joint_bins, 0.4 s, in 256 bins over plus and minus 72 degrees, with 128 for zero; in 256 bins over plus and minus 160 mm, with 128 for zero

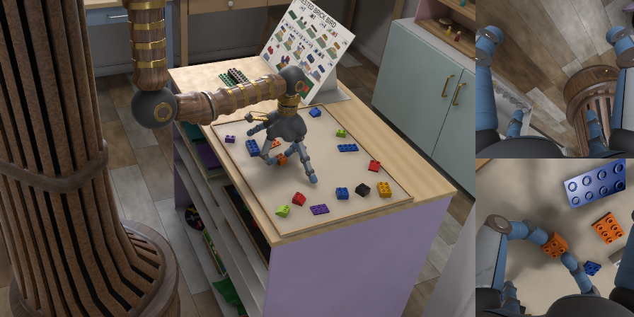R joints -21 -18 51 102 14 -91 -7, 341 -522 799, 0 0 -100, 93 -38 0, 38, tips 0 -29 163, 145 0 158, 0 29 162, -140 0 163. L joints -32 24 105 68 -26 -64 85, 429 492 641, 0 0 -100, 85 -53 0, 195, tips 0 110 179, 110 0 179, 0 -110 179, -110 0 179. Torso joints 572. Base. Camera -848 -930 1787, 71 33 -62, 46 -89 5

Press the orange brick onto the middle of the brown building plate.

128 128 128 128 128 128 128 16 128 135 124 125 128 131 128 119 122 130 128 130 128 128 128 128 128 128 128 255 128 128 128 128 128 128 128 128 128 128 128 128 128 128 128 128
